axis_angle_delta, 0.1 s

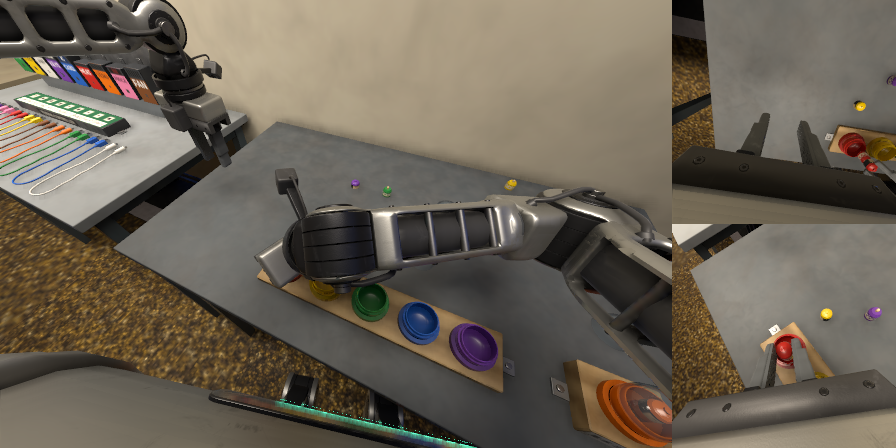R 310 138 101, 39 51 -77, 79 -61 0, 22. L 470 330 157, 0 0 -100, -30 -95 0, 40. Base. Head 10 51. Camera 115 13 429, 62 11 -77, 18 -98 0

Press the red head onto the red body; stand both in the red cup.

right position: 0.4 0.5 -1.0; rotation: 0.08 0.14 0.99 0.1; gripper: 0.0
left position: 0.0 0.0 0.0
base: 0.0 0.0 0.0
head: -0.1 -0.1
